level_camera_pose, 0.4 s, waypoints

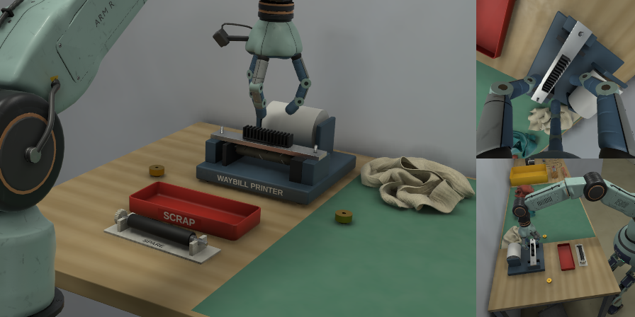R 70 375 1321, -1 100 -2, 47 2 88, 52, tips 0 -34 147, 29 17 147, -29 17 147. Base. Camera 519, 1 34 94, 100 -4 0
R517594580499600498547502588052t500500500i500500500m500500500 B500500500

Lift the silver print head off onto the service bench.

R517605581500600498547502588052
